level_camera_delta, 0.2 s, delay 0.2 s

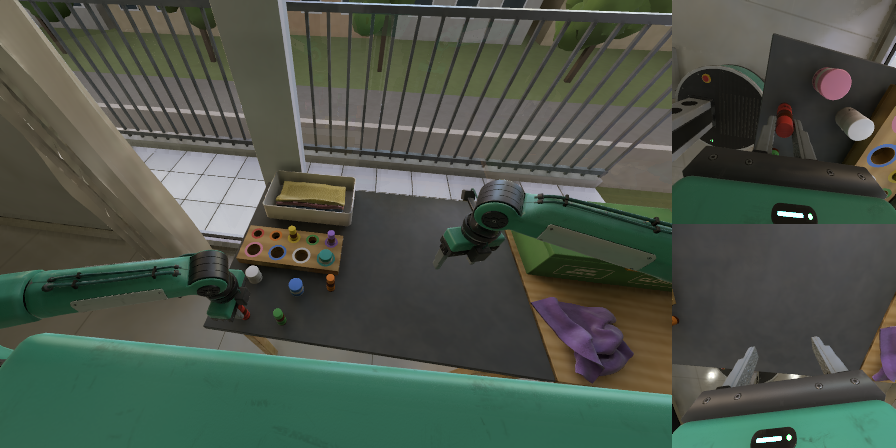R 295 541 303, 0 100 0, 99 0 15, 80. L -255 660 225, 0 100 -1, 8 1 100, 24. Base. Head 5 52. Camera 722, 0 79 61, 100 0 0

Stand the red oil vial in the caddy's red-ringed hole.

R500500500 L500499500500500500489 B500500500
